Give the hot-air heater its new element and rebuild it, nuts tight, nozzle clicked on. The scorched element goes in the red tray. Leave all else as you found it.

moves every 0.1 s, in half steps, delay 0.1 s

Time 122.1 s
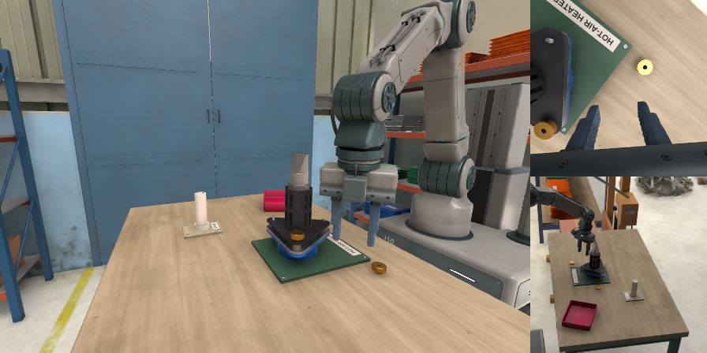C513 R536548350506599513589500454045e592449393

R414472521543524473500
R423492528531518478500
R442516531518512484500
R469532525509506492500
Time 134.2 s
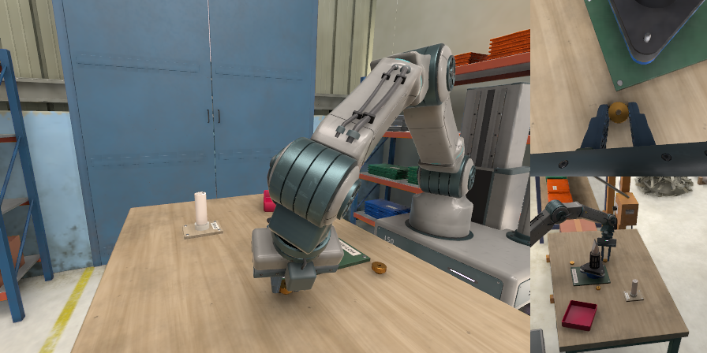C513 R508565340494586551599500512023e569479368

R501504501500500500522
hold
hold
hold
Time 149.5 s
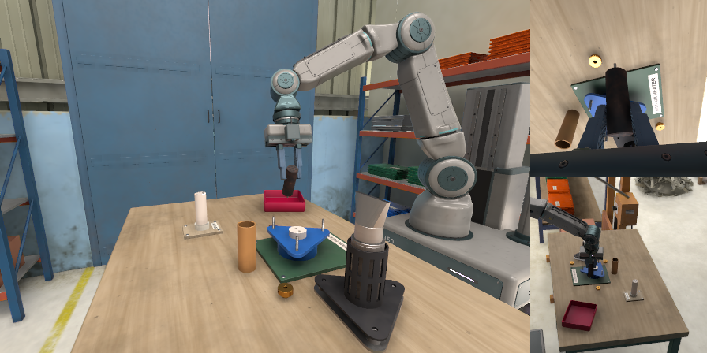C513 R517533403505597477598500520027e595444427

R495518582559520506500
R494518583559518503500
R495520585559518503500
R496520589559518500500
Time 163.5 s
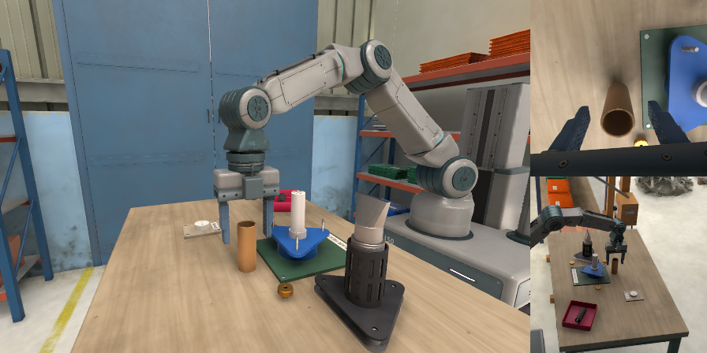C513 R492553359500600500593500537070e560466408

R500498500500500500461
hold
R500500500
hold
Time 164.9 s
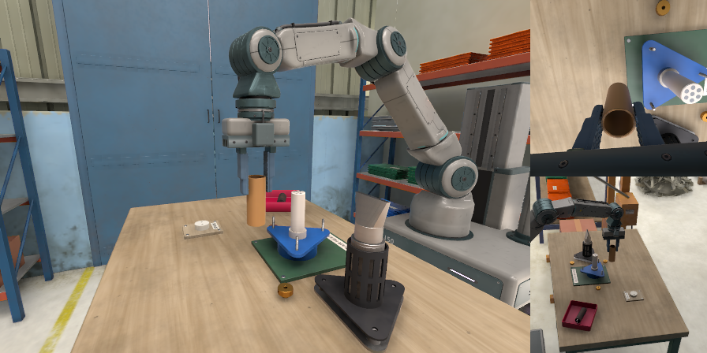C513 R497527362500600500593500537035e571457410

R576440537
R580474538
R559504530
R534518517
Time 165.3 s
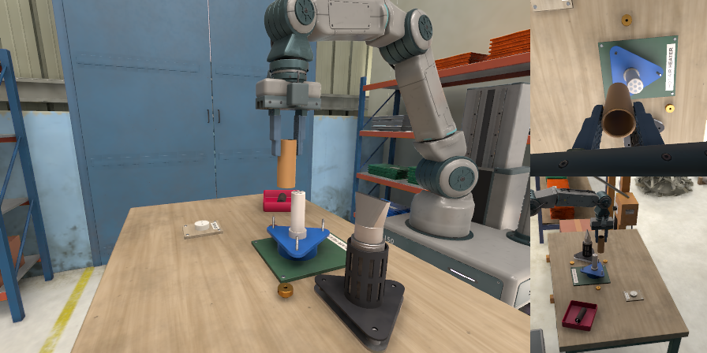C513 R513514370499600500593501537035e588446415

R512516508
R503506503
hold
hold
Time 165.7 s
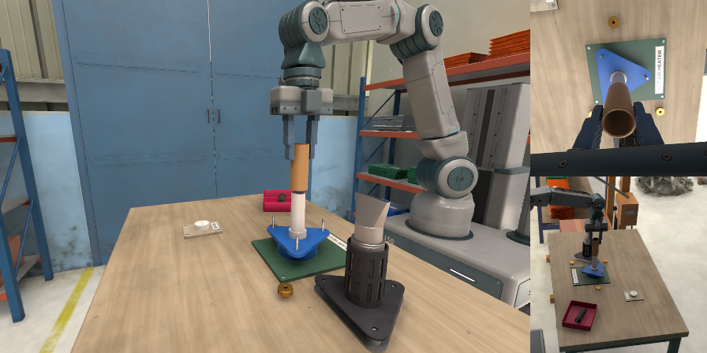C513 R517516372500600500593500537035e592445416

R500508500
R500518500
R500522500
R499524499
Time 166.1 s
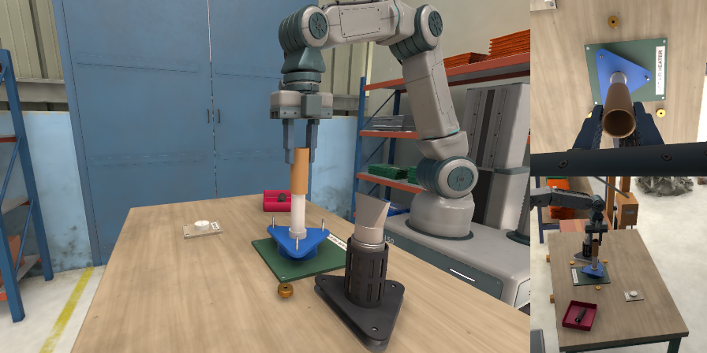C513 R517519372500600500593500537035e592445416

R500532500
R500540500
R500552500
R500560500
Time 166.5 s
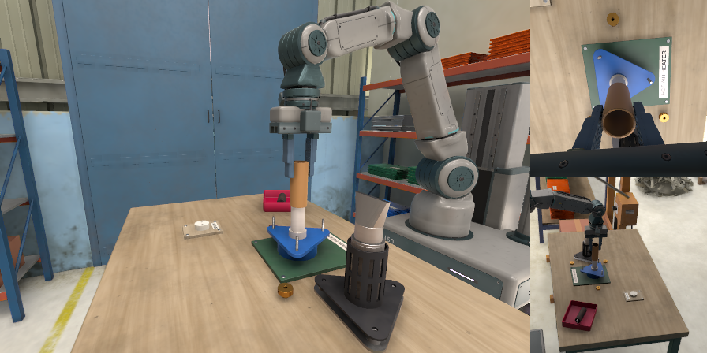C513 R517526372500600500593500537035e591445416

R500552500
R500538500e484506506
R500526500
R500520500
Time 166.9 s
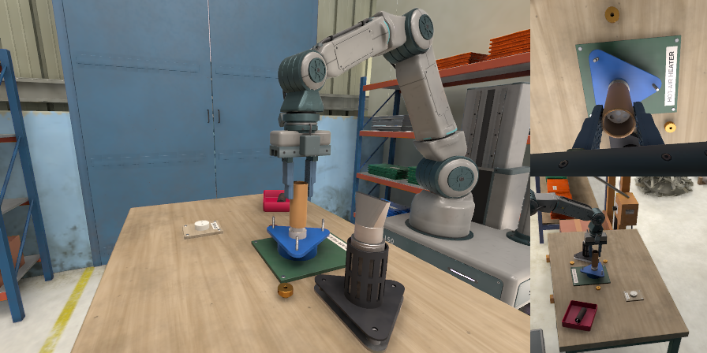C513 R517536372500600500593500537035e587447417

R501512499
hold
hold
R500500500
hold
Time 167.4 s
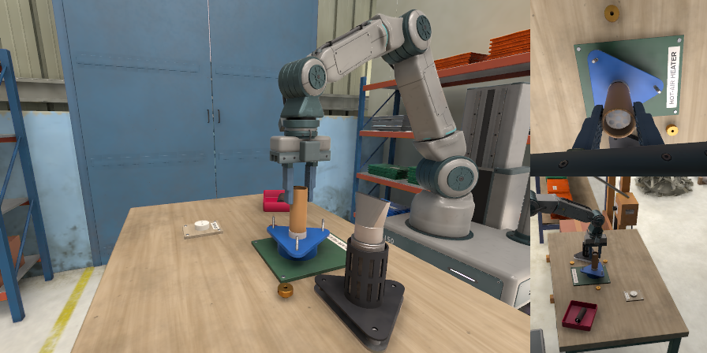C513 R517538372500600500593500538035e586447417

hold
hold
R500500500500500500540
R500500500500500500540
R500500500500500500530
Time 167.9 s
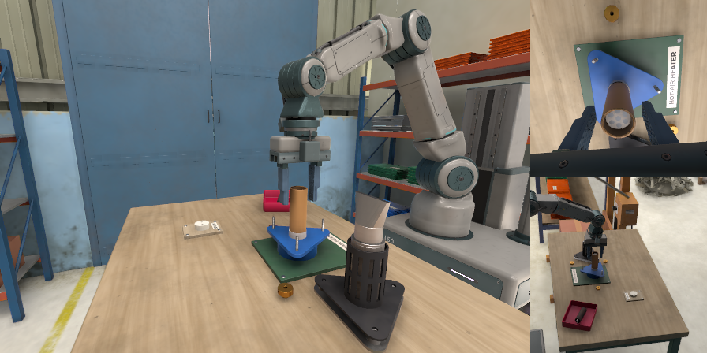C513 R517538372500600500593500538070e586447417

hold
hold
hold
R502500493
R510500475
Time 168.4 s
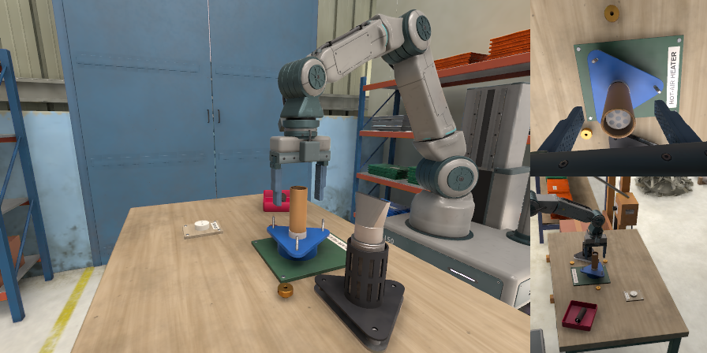C513 R517538372500600500593500537085e586447417

R521498454
R535496434
R544496429
R541498444
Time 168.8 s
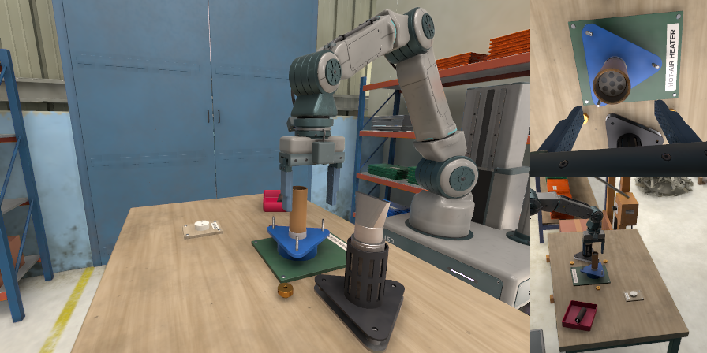C513 R523538361500600500593500538085e586447414

R529498466
R514498485
hold
hold
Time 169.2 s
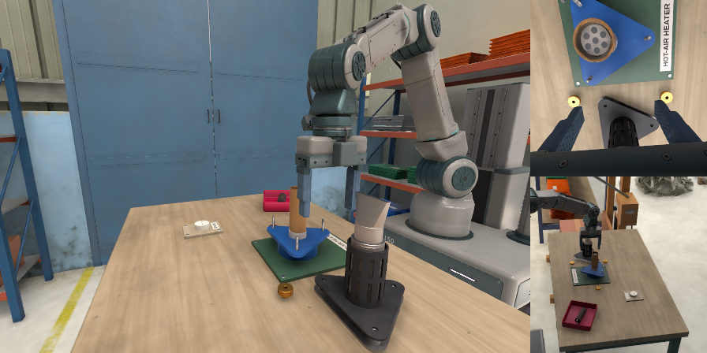C513 R528538354500600500593500537085e588447411

hold
hold
R506502486
R513504470
R520504447
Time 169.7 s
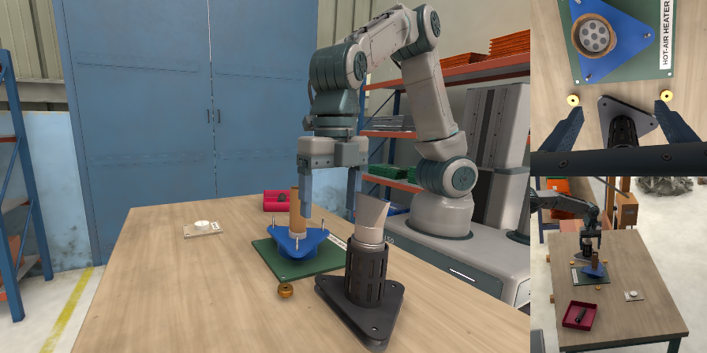C513 R529538353500600500593500537085e587447410

R526506433
R528510429
R526510433
R520508447
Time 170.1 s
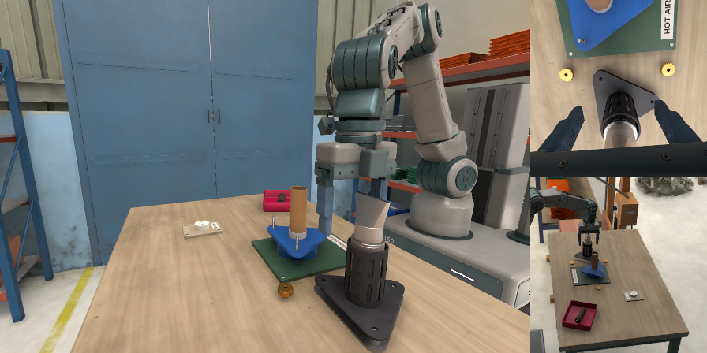C513 R534539339500600501593500538085e585449405

R515506463
R508504482
hold
hold
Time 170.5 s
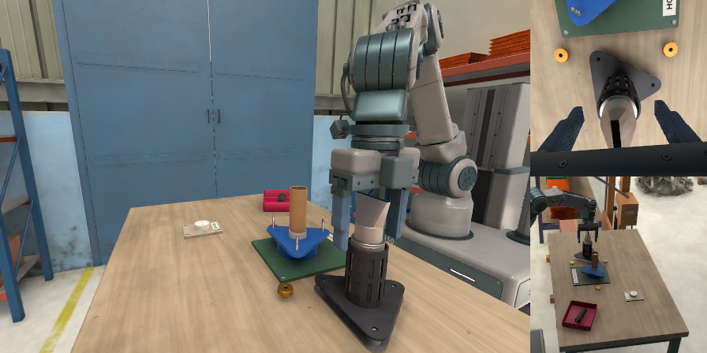C513 R536541332500600500593500537085e583451400

R500500500500500500460
R500500500500500500460
R500500500500500500460
R500500500499500499477
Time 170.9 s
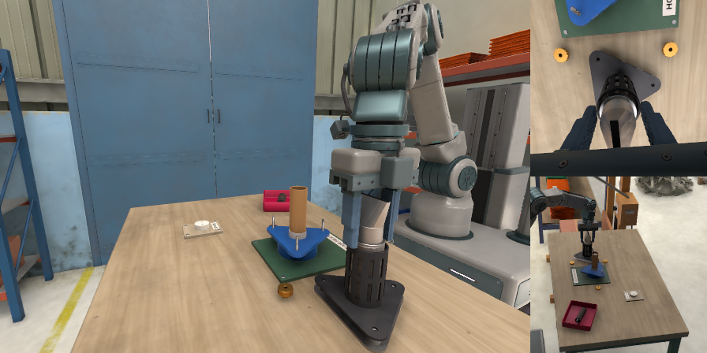C513 R536541332500600500593500537044e583451400

hold
R500500500500500500500
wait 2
R500488500
R500478500
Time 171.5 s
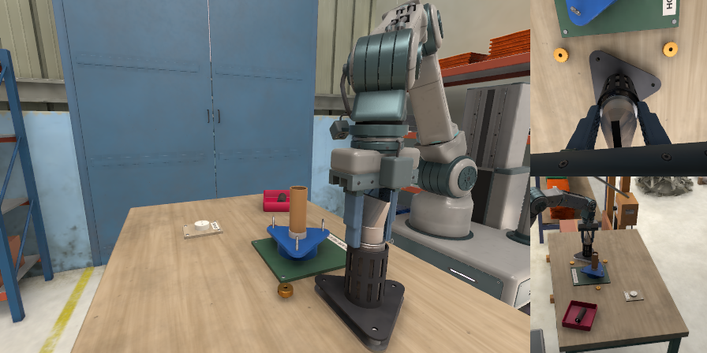C513 R536541332500600500593500537044e583451401

R500466500
R501460501
R500444500
R500434500
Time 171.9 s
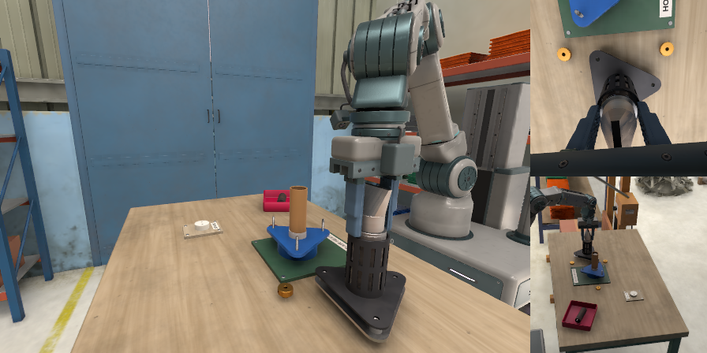C513 R536536332500600500593500537044e585450401

R499424501
R498422504
R495420510
R493422517
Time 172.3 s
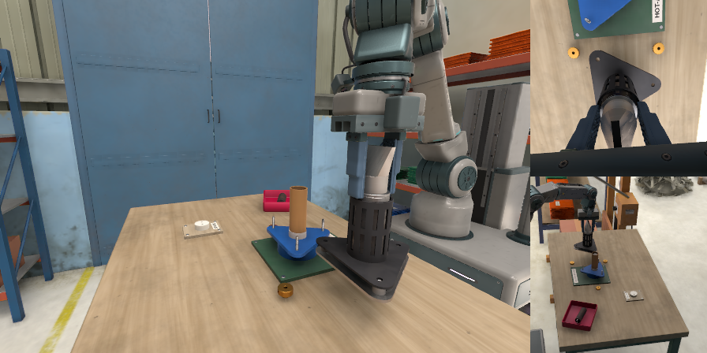C513 R536521333500600500593500537044e588448402

R489426526
R484432533
R479440543
R476448548
